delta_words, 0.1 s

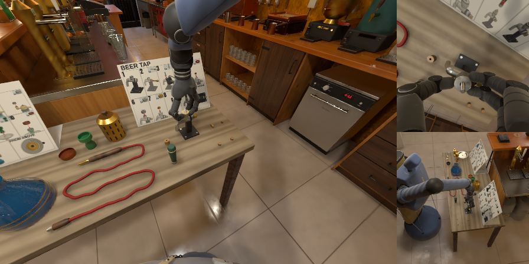R -56 423 530, 0 100 0, 63 0 78, 23, tips 0 -26 158, 15 21 160, -15 18 160. Head 2 45. Camera 538, 0 71 71, 100 0 0

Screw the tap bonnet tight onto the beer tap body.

R left 1 cw 26 close 15t500507497i500494498m500495498
